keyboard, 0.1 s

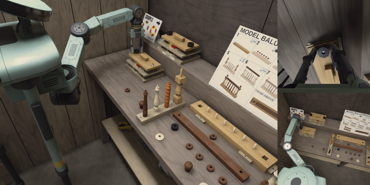R -15 645 1302, 0 100 0, 96 0 28, 44. Base. Camera 763, 0 61 79, 100 0 0

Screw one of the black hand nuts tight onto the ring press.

> q8
